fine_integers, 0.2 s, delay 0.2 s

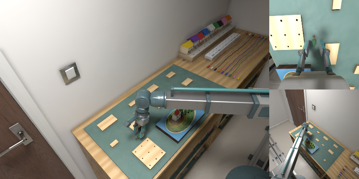R 659 495 885, 0 22 -98, 100 0 0, 31. Base. Camera 247 843 1696, 56 -48 -68, -69 -72 -7
65921,49475,88522,-21017,-21080,-2244,3135,0,0,0

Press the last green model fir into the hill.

65966,49696,85767,-20936,-21205,-2342,2835,-1,-3,-1
